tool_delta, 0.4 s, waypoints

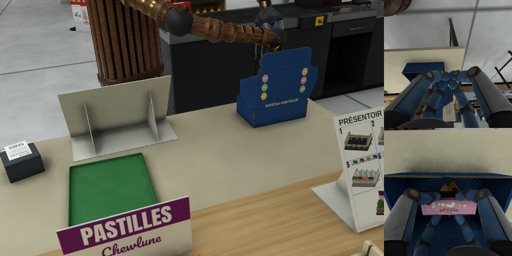R 325 665 1414, -1 100 0, 90 1 -44, 60, tips 0 -39 179, 40 -1 178, -2 40 178, -42 2 178. L 383 495 1708, 17 90 -40, 49 28 83, 7, tips 0 16 176, 8 3 175, 0 -10 175, -8 3 175. Base. Camera 735, -2 49 87, 100 5 0

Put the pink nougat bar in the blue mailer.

R500500507499500500502t500498500i502500500m500502500r499500500 L500500500500500500499t500497498i495499496m500505496r505500497 B500500500
